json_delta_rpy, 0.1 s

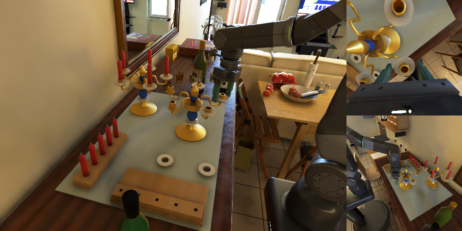R 393 -252 178, 4 1 -100, -59 -81 -3, 69. Base. Camera 408 521 563, 18 -82 -54, -97 -25 4

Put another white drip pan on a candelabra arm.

{"arm": {"position": {"x": -0.2, "y": 0.0, "z": 4.7}}}
